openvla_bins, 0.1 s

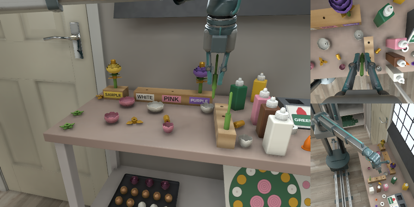R 161 -69 535, 9 80 60, 96 10 -27, 12. Base. Camera 1077, -1 -92 -38

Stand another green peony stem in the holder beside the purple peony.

119 124 144 128 128 128 20 128 128 128
